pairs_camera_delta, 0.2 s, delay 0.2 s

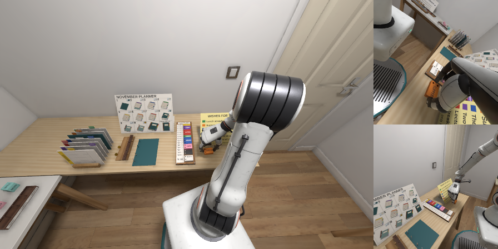R 139 162 800, 1 70 72, -99 8 -7, 33, tips 22 29 176, 21 103 178, 9 64 89, -14 61 80, -31 59 73. Base. Camera 782, 0 -69 -73

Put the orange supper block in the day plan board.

position x=-100 y=-8 z=+22 rotation rx=+0.0 ry=+1.5 rz=+2.8 grip=-15 thumb thumb_x=+0 thumb_y=+10 thumb_z=-1 index index_x=+1 index_y=-10 index_z=-2 middle middle_x=+0 middle_y=+0 middle_z=+0 ring ring_x=+0 ring_y=+0 ring_z=+0 little little_x=+1 little_y=+0 little_z=+0 | base forward=+0 left=+0 turn_left=+0.0
